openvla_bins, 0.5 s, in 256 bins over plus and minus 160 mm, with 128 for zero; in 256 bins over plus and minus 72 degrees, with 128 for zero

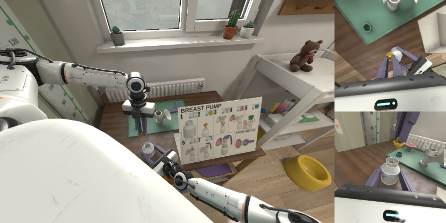R -104 200 636, -65 -23 72, 72 -50 48, 59. L -122 101 585, -3 80 60, 99 12 -11, 15. Base. Head 38 46. Camera 627, 0 -70 -72

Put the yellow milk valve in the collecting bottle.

128 128 128 128 128 128 97 144 152 109 128 130 130 19 128 128 128 128 128
